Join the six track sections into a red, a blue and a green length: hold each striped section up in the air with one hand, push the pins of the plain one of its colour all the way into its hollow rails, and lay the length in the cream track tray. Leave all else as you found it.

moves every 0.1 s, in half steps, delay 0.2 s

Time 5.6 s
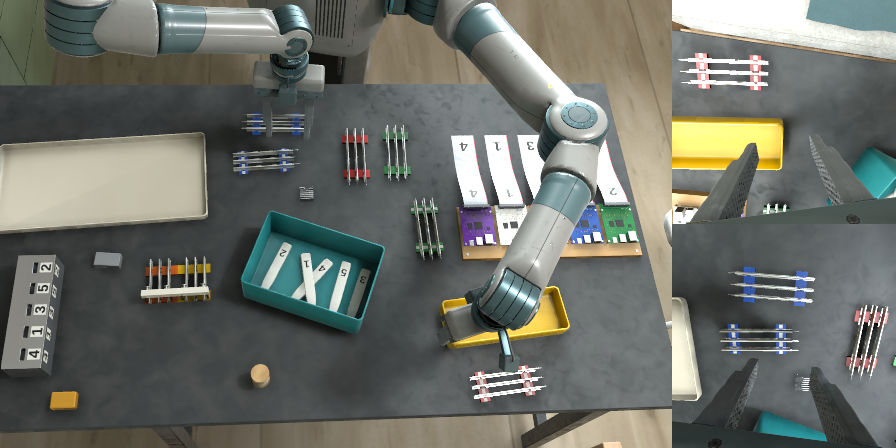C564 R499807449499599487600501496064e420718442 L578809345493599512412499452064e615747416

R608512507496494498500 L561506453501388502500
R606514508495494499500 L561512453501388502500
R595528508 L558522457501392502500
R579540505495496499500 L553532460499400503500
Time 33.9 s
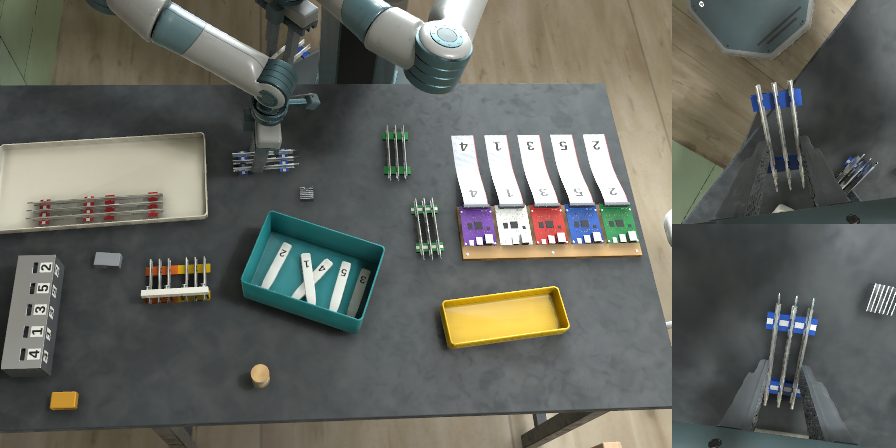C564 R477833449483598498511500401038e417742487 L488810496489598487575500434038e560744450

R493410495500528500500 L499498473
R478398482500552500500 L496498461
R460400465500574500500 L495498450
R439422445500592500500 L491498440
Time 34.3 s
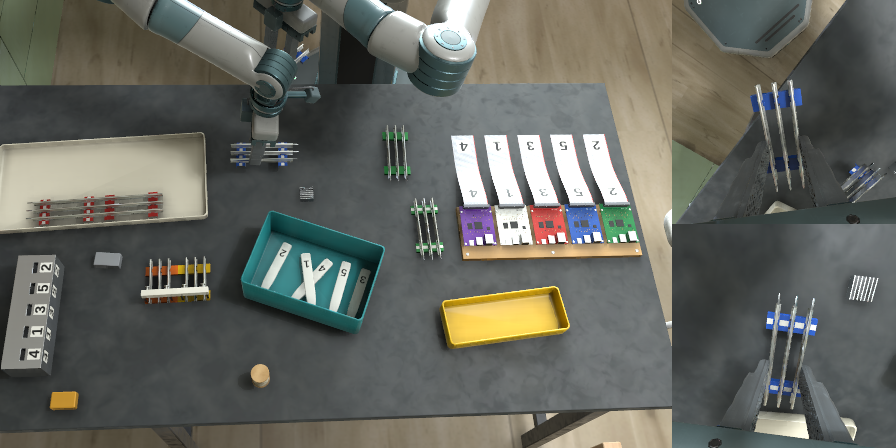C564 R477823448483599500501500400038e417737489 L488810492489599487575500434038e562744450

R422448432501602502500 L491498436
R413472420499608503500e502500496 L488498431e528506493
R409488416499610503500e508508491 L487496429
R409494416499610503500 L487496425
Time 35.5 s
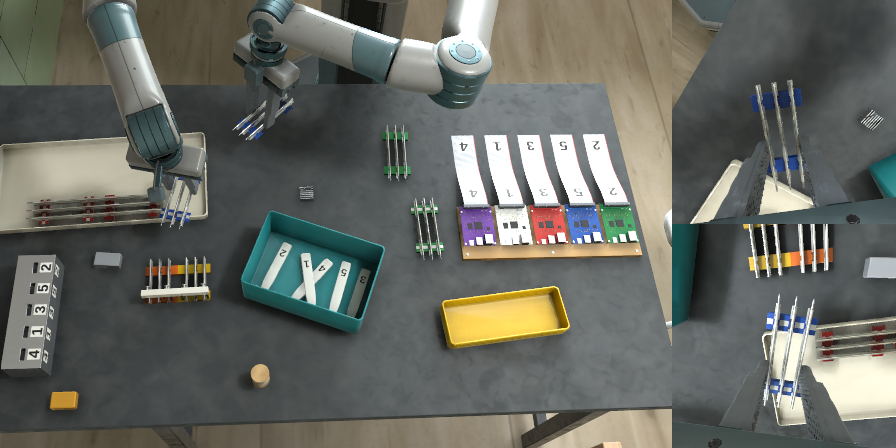C564 R447810422505599516405499531038e415734491 L479810458489599488575500434038e569748447

R551498554501558497500 L486498480
R532500532502534499500 L489498485
hold
hold
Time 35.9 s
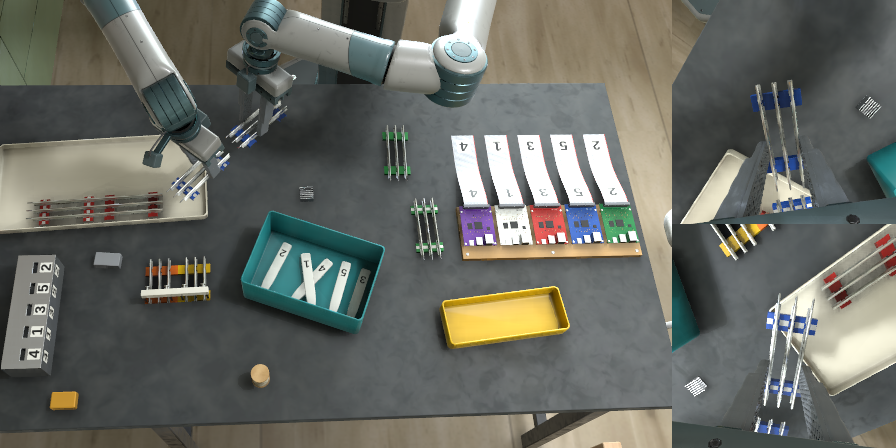C564 R455810431511599513424500564038e409729498 L476810454489599487575500434038e567749447

hold
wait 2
L500498500
L498500497499498503500
hold
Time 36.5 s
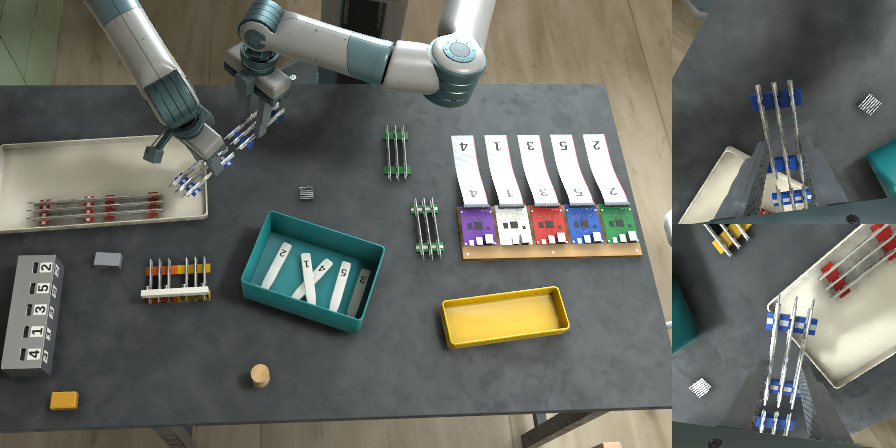C564 R456810432511598513425500566038e409729498 L476810454489598487575500434038e567749447

hold
L501498502500500500500
hold
hold
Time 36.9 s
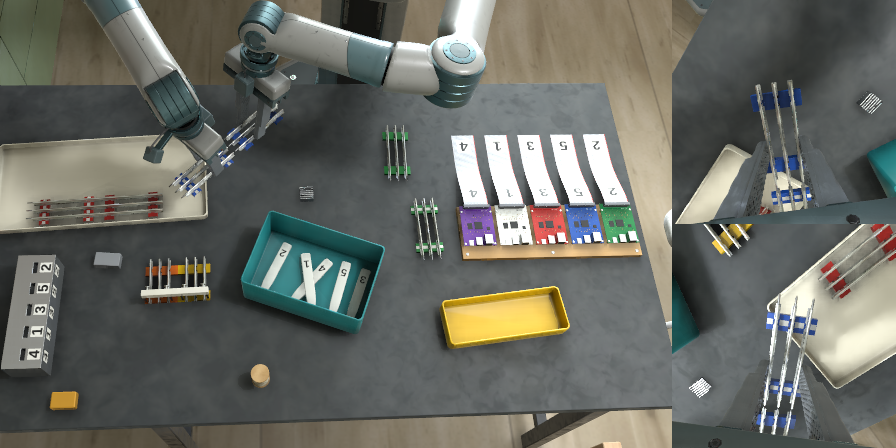C564 R456810432511598513425500566038e409729498 L475810453488598487575501434038e567749447

hold
L502498499
hold
L499498498
L498498497
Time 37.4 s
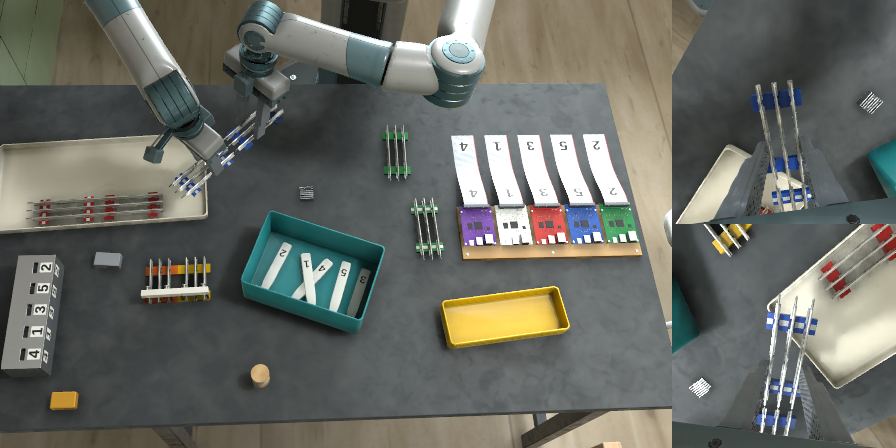C564 R456810432511598513425500566038e409729498 L475810453488598487575500434038e567749447

L494496494
L493496492
R503496501502500499500 L492498491498500501500
R504496502 L490498487
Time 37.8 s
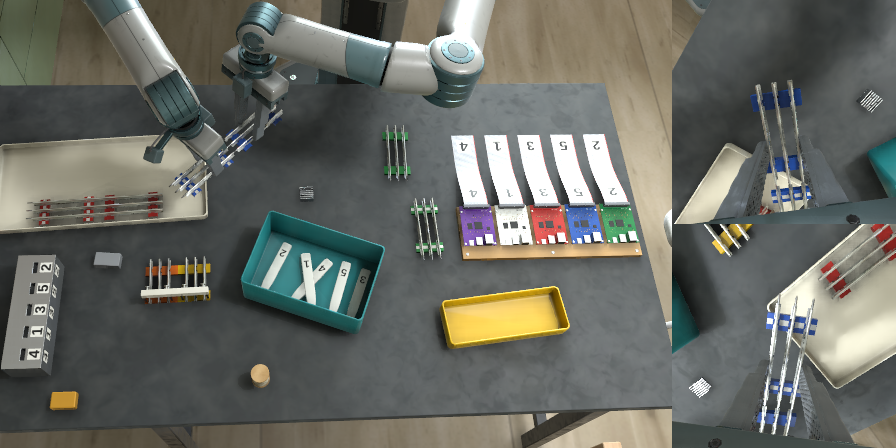C564 R456810432511599513425500566038e409729498 L474810452488598487575500434038e566749448

R505498504502500496500 L488498486497500502500
L486498483495500503500
L486498483
R509496508504500495500 L485496481496500505500
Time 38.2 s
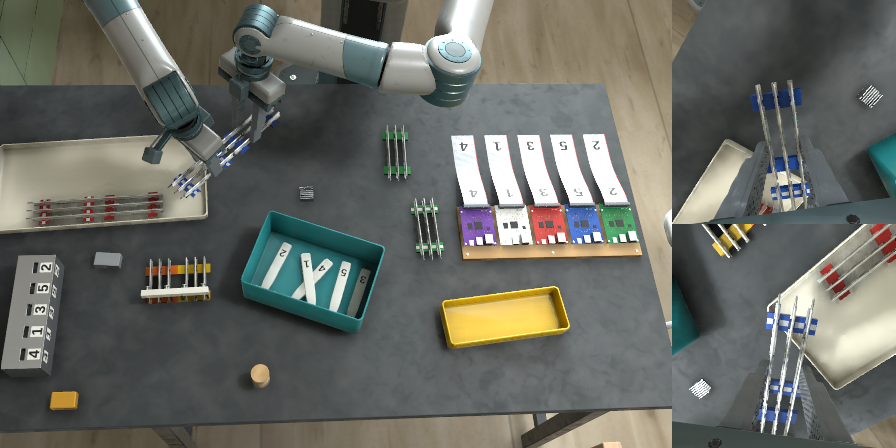C564 R455810431511599513425500566038e409730498 L473810451488598487575500434038e564749448

L488496484
hold
R515498510503500498500 L501498497498500504500
R516498512502500499500 L507498505499500503500
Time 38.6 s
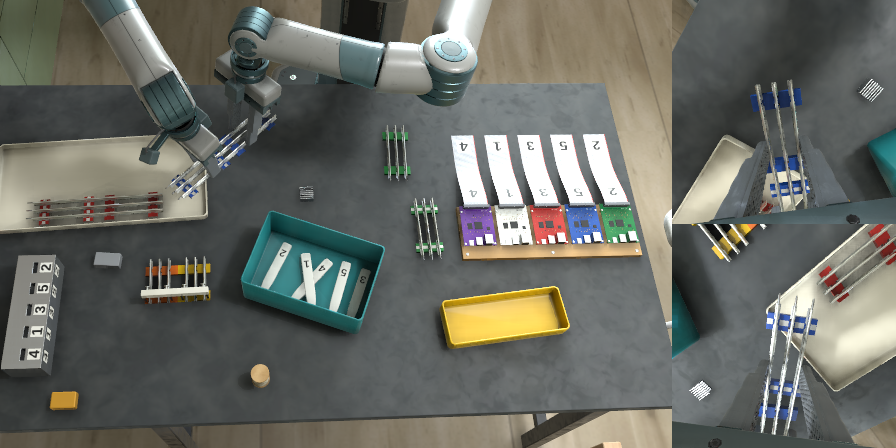C564 R455810431511599513425500566038e409730498 L471810449488598487575500434038e563749448

R513498511500500500500 L513498511500500500500
L515496514502500499500
R506498506498500501500 L511496512
hold
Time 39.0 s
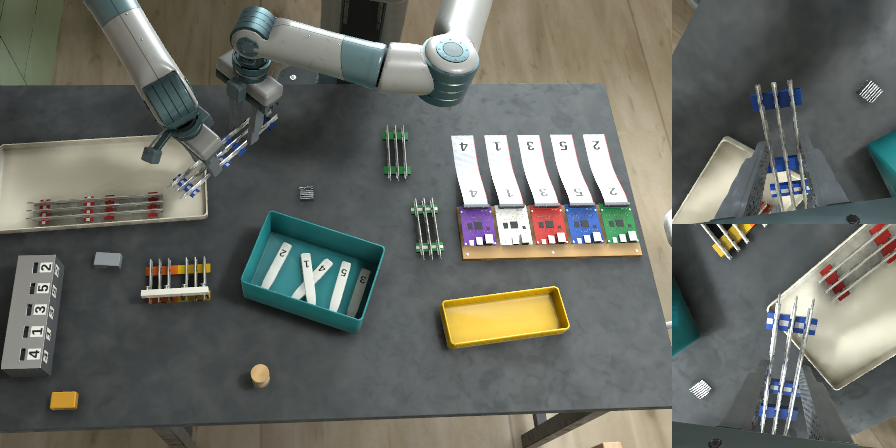C564 R456810432511599513425500566038e409729498 L473810450488598487575500434038e565749448

R500498500498500501500 L502498503500500500500
R499498498500500500500 L498498501
hold
hold
